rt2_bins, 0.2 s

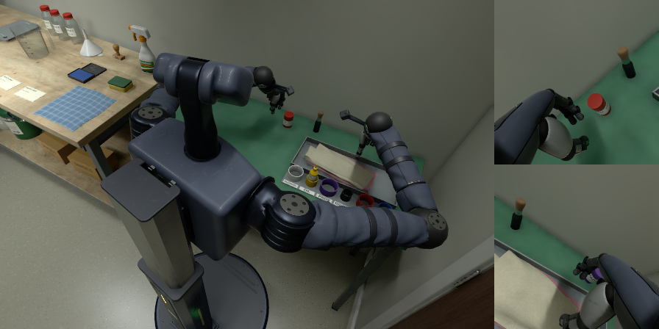R 602 -226 126, 0 1 -100, 99 10 0, 68, tips 15 5 124, 24 88 125, 7 88 125, -10 40 66, -21 39 59. L 599 150 113, 0 0 -100, -100 -9 0, 26, tips 15 -26 124, 23 -67 126, 6 -67 125, -10 -40 66, -21 -39 59. Base. Camera -247 -343 867, 53 39 -75, 62 -78 3

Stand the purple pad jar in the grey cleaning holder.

0 162 109 122 127 128 117 74 128 128 128 128 128 128 128 128 128 128 128 128 128 128 128 128 128 128 128 128 128 187 128 128 128 128 128 128 128 128 128 128 128 128 128 128 128 128 128 128
